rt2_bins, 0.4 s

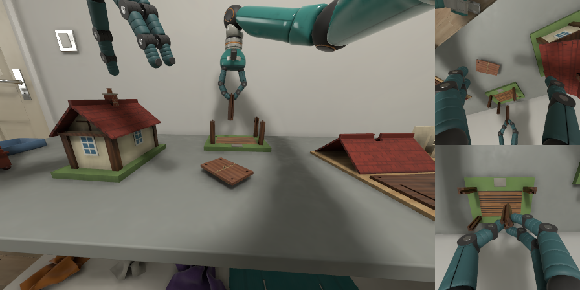R 523 -516 192, 1 2 -100, 73 68 2, 5, tips 0 -13 145, 12 13 146, -12 4 145. L 441 -160 238, 5 -25 -97, 99 17 0, 126, tips 0 75 145, 12 -74 147, -12 -74 147. Base. Head -46 18. Camera 159 -67 183, 66 -68 -31, -72 -70 0

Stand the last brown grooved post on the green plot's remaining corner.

0 165 124 102 130 128 75 255 128 128 128 128 128 128 128 128 128 128 128 128 128 128 128 0 128 128 128 128 128 128 128 128 128 128 128 128 128 128
